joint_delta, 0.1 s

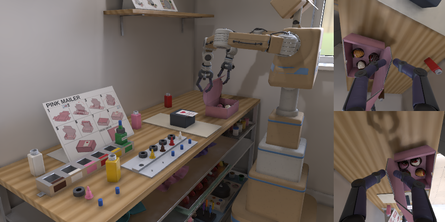R joints 97 24 -103 86 -65 3 -4, 480 -155 186, 17 20 -96, -92 39 -8, 16, tips 0 -16 146, 0 16 146. L joints 98 21 -106 80 -62 8 -9, 491 147 186, 15 -22 -96, 94 34 7, 14, tips 0 16 146, 0 -14 147. Torso joints 573. Base. Camera -154 1665 578, 50 -81 -31, -85 -52 -1

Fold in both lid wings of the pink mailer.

R500500500500500500500493t500504500i500496500 L500500500500500500500492t500496500i500505500 B500500500
